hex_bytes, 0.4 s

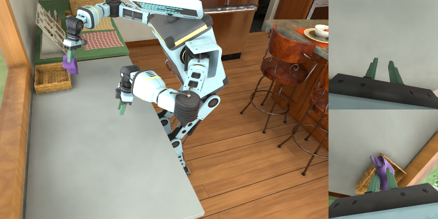R -508 764 1294, -22 94 -26, -26 -31 -91, 18. L -167 801 910, -24 97 -8, 30 0 -95, 30. Base. Camera 1741, 4 65 76, 100 -5 0

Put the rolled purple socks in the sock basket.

61B8B38A780779E82ED63800800800800800800BA3800800800
